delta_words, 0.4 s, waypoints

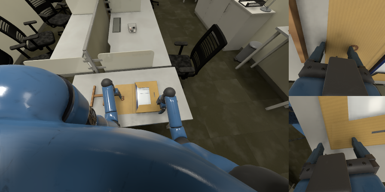R 125 768 299, -17 98 -7, -10 5 99, 94. L -263 795 405, 4 100 0, 100 -4 8, 76. Base. Camera 808, 0 88 47, 100 0 0

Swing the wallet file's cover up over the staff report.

R left 2 down 4 near 2 tipnear 1 ccw 1 open 1 L right 7 down 1 away 1 tipaway 0 close 1 B500500500
